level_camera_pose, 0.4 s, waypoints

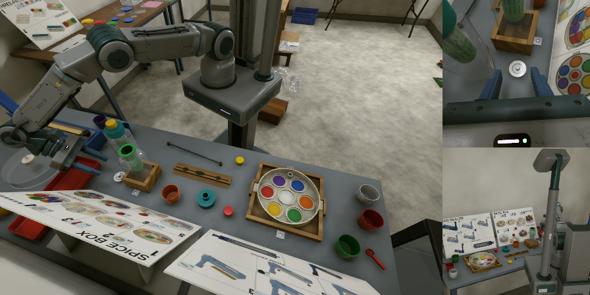R -429 548 383, 70 71 -3, -4 -1 -100, 48. Base. Camera 626, -3 77 63, 100 4 0
R393637346570571497496499400048 B500500500

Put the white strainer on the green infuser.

R400647345570572497496499400040
